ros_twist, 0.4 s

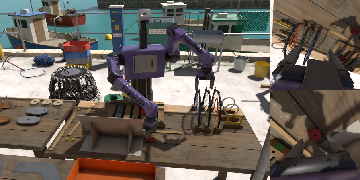R 568 -30 58, 0 0 -100, 74 -67 0, 78. L 490 351 347, 0 0 -100, 0 -100 0, 94. Base. Camera 1752 -261 1033, -88 10 -46, 12 99 -2

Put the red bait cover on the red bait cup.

right_twist: {linear: {x: 0.002, y: 0.002, z: -0.098}, angular: {x: 0.00, y: 0.00, z: 0.00}}
right_gripper: {position: 0.078}
left_twist: {linear: {x: 0.000, y: 0.000, z: 0.000}, angular: {x: 0.00, y: 0.00, z: 0.00}}
left_gripper: {position: 0.094}
cmd_vel: {linear: {x: 0.000, y: 0.000}, angular: {z: 0.000}}
